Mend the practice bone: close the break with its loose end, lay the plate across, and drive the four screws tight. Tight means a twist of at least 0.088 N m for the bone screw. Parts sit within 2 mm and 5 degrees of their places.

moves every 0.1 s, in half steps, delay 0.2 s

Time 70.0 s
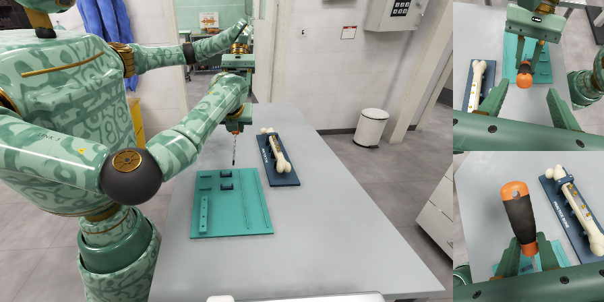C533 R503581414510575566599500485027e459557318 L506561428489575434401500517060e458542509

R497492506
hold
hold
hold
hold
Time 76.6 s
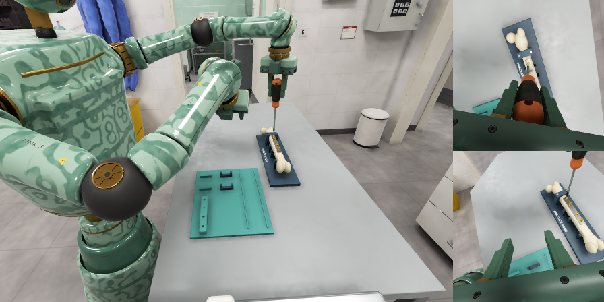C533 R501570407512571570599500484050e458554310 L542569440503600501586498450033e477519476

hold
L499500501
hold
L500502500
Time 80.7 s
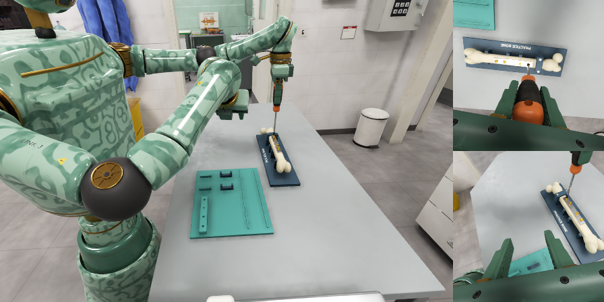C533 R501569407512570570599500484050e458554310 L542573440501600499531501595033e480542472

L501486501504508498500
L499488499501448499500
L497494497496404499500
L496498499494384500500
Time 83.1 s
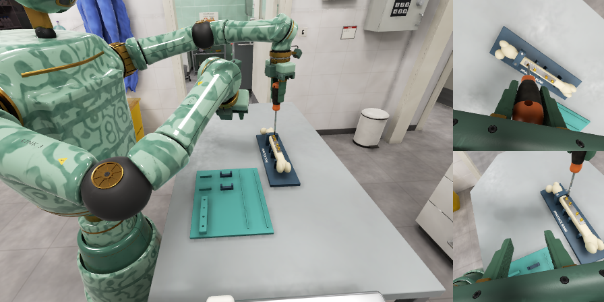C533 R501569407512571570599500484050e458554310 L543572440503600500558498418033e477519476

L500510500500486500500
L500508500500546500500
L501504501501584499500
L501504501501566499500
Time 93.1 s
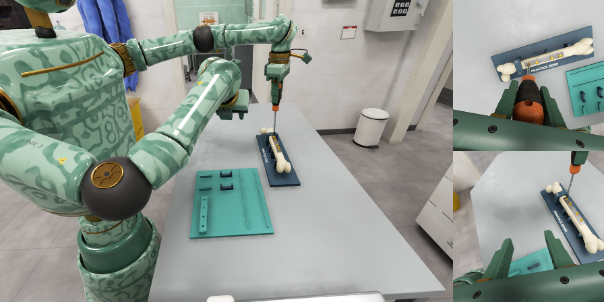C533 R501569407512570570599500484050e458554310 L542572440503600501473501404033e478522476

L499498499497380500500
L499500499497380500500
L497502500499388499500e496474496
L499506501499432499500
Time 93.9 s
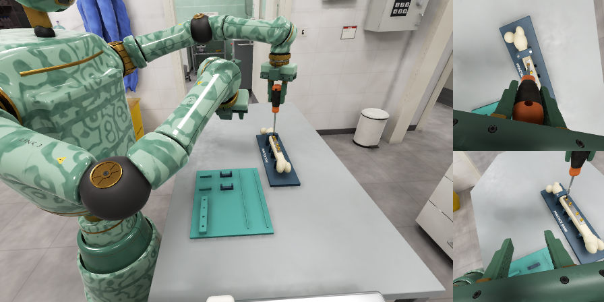C533 R501569407512570570599500484050e458554310 L542574440503600500582498443033e477517476

L500502500500526500500
hold
hold
L499502499501550499500
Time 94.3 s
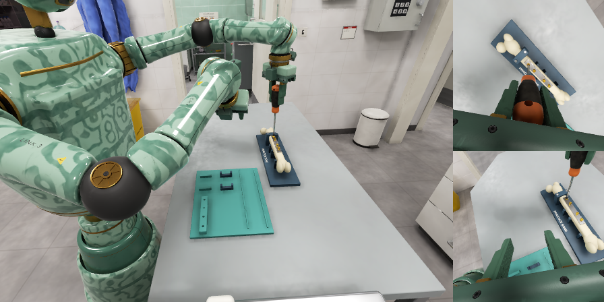C533 R501569407512570570599500484050e458554310 L542574440503600500556499417033e477519476

L499502499503600500500
L500502500503620500500
L499502501503622500500
L499502501503624500500
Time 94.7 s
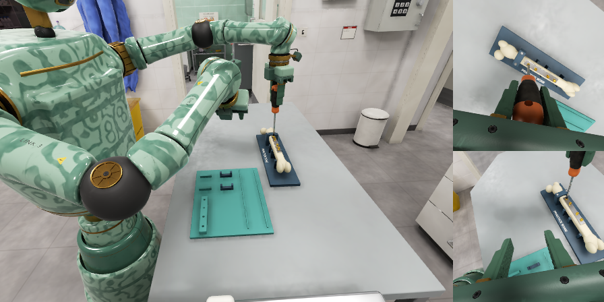C533 R501569407512570570599500484050e458554310 L542574439503600501514501401033e478522476

L501502501503622500500e503520503
L501502501503622500500
L501502501503622500500
L500500503503624500500
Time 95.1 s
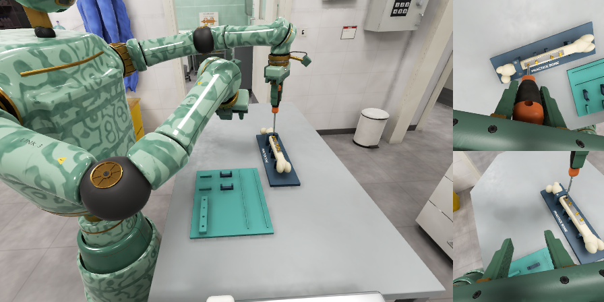C533 R501570407512571570599500484050e458554310 L542574439503600501431502427033e478527477

L500500503503624500500
L501500501504622498500
L501500501504622498500
L501500501504622498500e503514497
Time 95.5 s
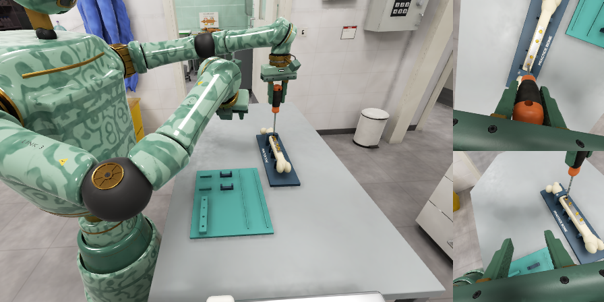C533 R501569407512571570599500484050e458554310 L542574439502600500400502509033e479532477

L501500501504620498500
L501500501504620498500
L501500501504620498500
L501500501504622498500
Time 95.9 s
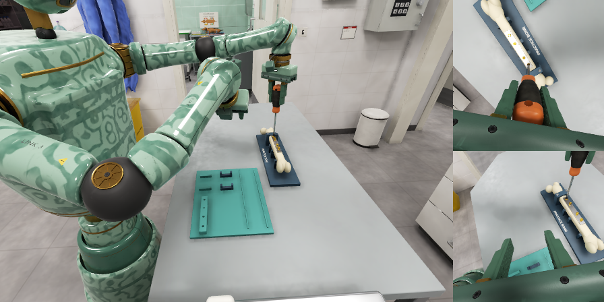C533 R501569407512570570599500484050e458554310 L542574439502600500445501583033e479535475

L501498501504620498500
L501498501504620498500
L501498501503610497500
L500492503503564497500
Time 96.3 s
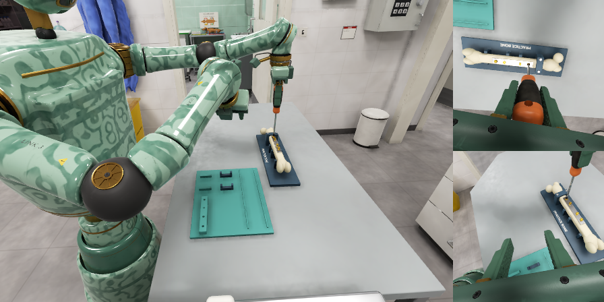C533 R501569407512570570599500484050e458554310 L542575439501600500531499595033e480540474

L500484503501508496500
L501486501500448497500
L499494499499404499500
L499498499496384499500
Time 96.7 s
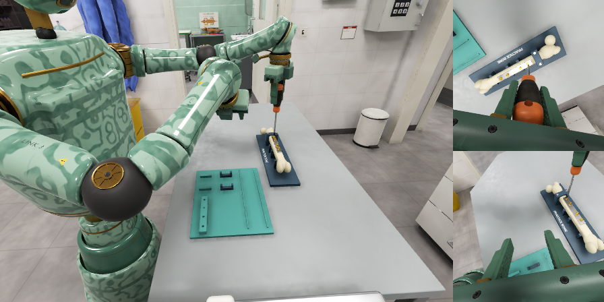C533 R501569407512571570599500484050e458554310 L542573440503600500559498581033e480539474

L497498500496380499500
L497498500496380499500
L497498500496380499500
L497498500497382500500
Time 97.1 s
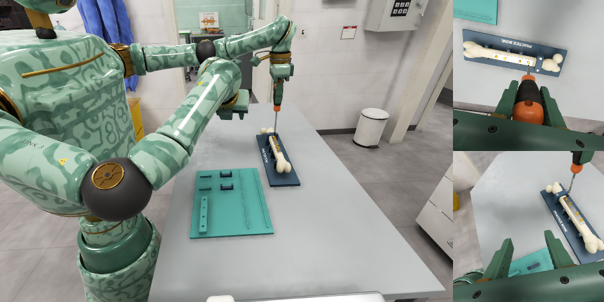C533 R501569407512571570599500484050e458554310 L542573440503600501478500598033e479535476

L497498500497380500500
L499498499496380499500
L499498499496382499500
L497498500497380500500
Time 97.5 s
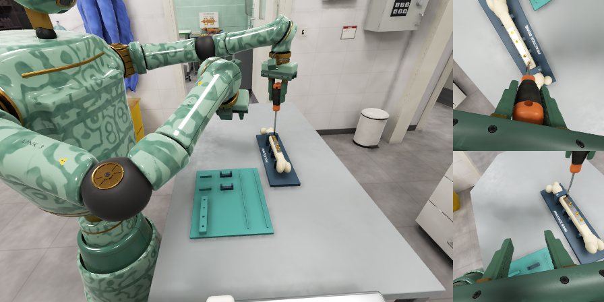C533 R501569407512571570599500484050e458554310 L542573440503600501411502545033e479531477

L497498500497380500500
L497498500497382500500
L497498500497382500500
L499498499497380500500
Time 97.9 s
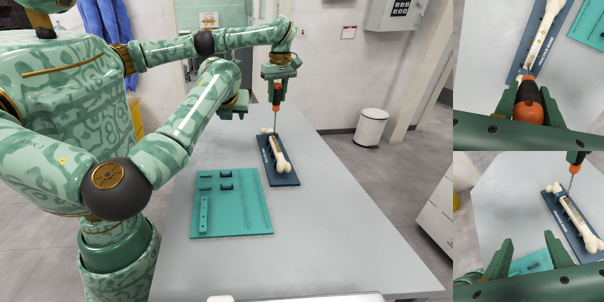C533 R501569407512571570599500484050e458554310 L542573440503600501409503460033e478526477

L499498499497382500500e494472497
L499498499499380499500
L499498499499380499500
L499498499496382499500
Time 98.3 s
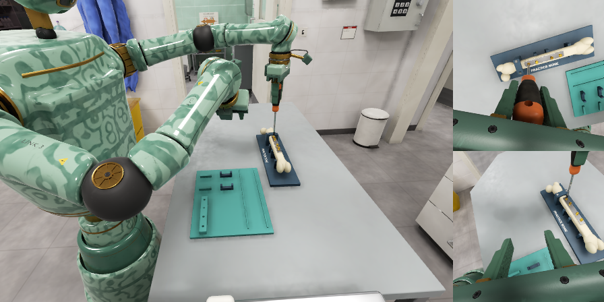C533 R501569407512570570599500484050e458554310 L542573440502600501473501404033e478521476

L499498499496382499500
L497500500497380500500
L497502500499388499500
L500506500499432499500
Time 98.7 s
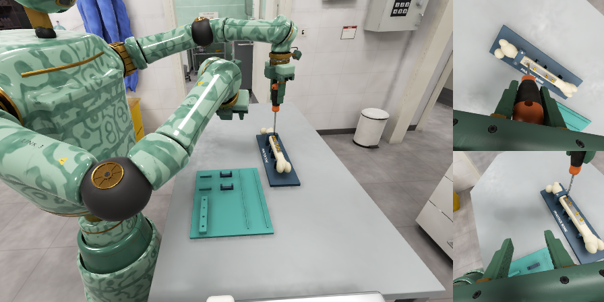C533 R501570407512571570599500484050e458554310 L542573439503600500558499418033e477517475

L499510499500486500500
L497508500501546501500
L499502501503584500500e502510504
L499502501500566500500
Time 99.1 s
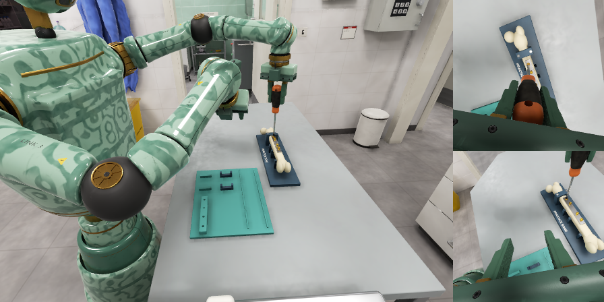C533 R501569407512571570599500484050e458554310 L542574439503600501582498443033e477517475

hold
L500502500500506500500
hold
hold
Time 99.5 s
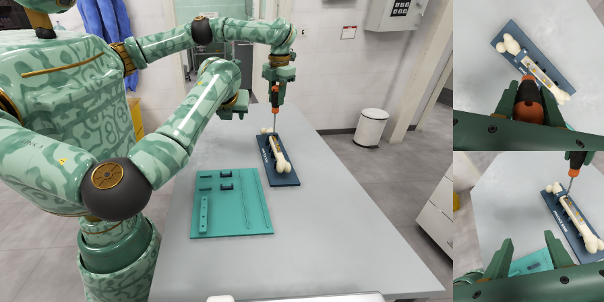C533 R501569407512571570599500484050e458554310 L542574440503600500556499417033e477518476

L500502500500550500500
L499502501503600500500
L499502501503620500500
L499502501503620500500
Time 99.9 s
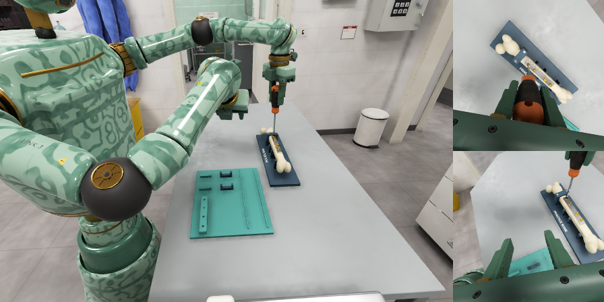C533 R501569407512570570599500484050e458554310 L542574439503600501534500406033e477520476

L501502501503622500500
L501502501503622500500
L501500501503624500500e500516503
L501500501503624500500
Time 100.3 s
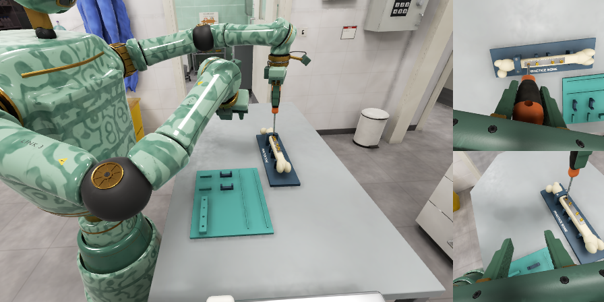C533 R501569407512571570599500484050e458554310 L542574439502600501449502414033e478525477

L501500501503622500500
L501500501504620498500
L501500501504620498500
L501500501504620498500
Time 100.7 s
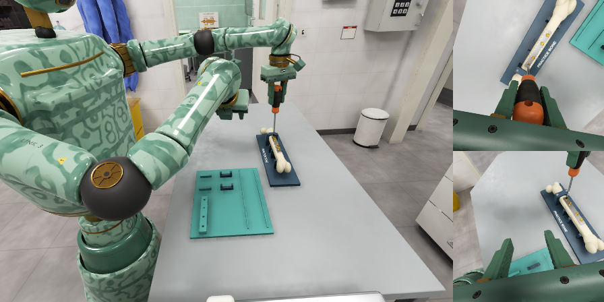C533 R501569407512571570599500484050e458554310 L542575439502600501401502487033e479529477

L501500501504620498500
L501500501504620498500
L501500501504620498500
L501498501504622498500
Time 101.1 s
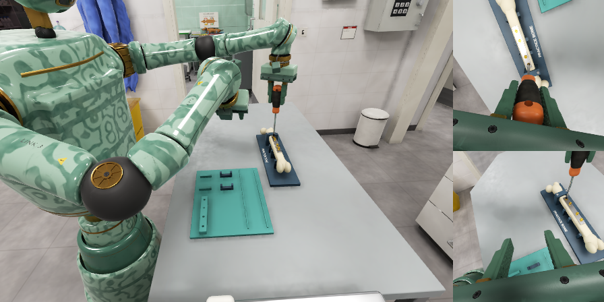C533 R501569407512570570599500484050e458554310 L542575439502600501428501569033e479534476

L501498501504622498500
L501498501504622498500
L501498501504620498500
L501498501504612498500
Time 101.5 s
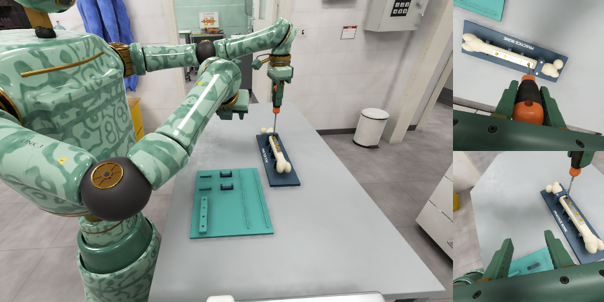C533 R501569407512570570599500484050e458554310 L542575439502600500509500600033e480539474

L501492501503566497500
L500484503503508497500
L499486501501446496500
L499494499497404497500
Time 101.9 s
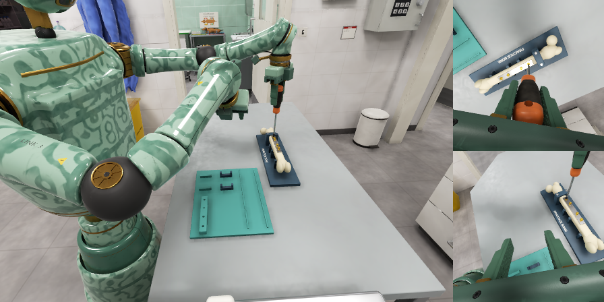C533 R501569407512571570599500484050e458554310 L542574439502600500565498576033e480540473

L499498499496384499500
L497498500496380499500
L497498500496380499500
L497498500496382499500
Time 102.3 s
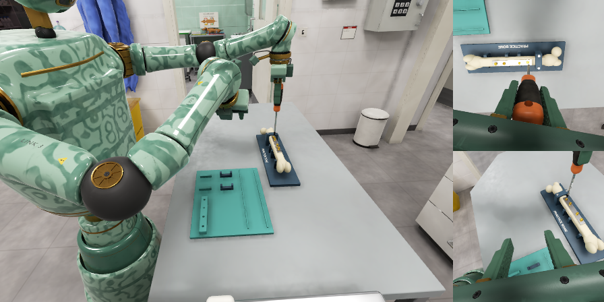C533 R501569407512571570599500484050e458554310 L542573440503600501500499600033e479536475

L497498500496382499500
L497498500497382500500e497472503
L497498500497380500500
L499498499496382499500
